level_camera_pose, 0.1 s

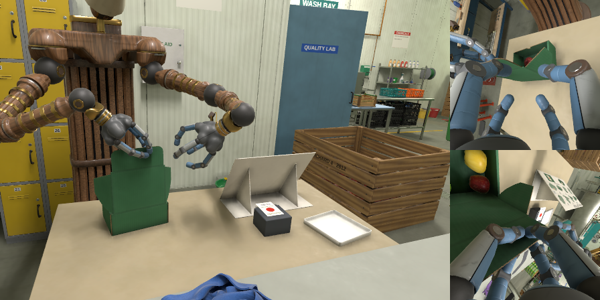R -283 363 1108, 68 69 23, 73 -63 -26, 8, tips 0 -13 178, 12 0 179, -1 15 180, -12 1 179. L -136 362 1114, -74 62 27, 41 9 91, 72, tips 0 46 179, 46 0 179, 0 -46 179, -46 0 179. Base. Camera 682, 2 29 96, 100 -5 0
R429591527568569523573437474008t500500500i500500500m500500500r500500500 L466591528426562527541509591072t500500500i500500500m500500500r500500500 B500500500

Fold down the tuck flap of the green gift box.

R428593530577564510564424489000t500522487i471500479m501468477r532499478
